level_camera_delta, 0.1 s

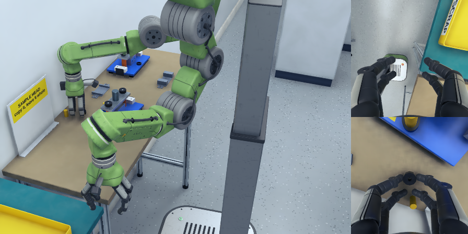R -368 939 1378, 0 100 0, 12 0 -99, 24, tips 18 -19 147, 18 21 147, -18 12 144, -18 -12 144. L -166 850 805, 0 100 0, -99 0 17, 60, tips 18 38 147, 18 -38 147, -18 -38 147, -18 38 147. Base. Camera 1836, 1 57 82, 100 -2 0

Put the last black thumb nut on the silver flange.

R501489500500500500485t500505498i500493498m500503501r500497501 L500500500500500500501i500500500m500500500r500500500
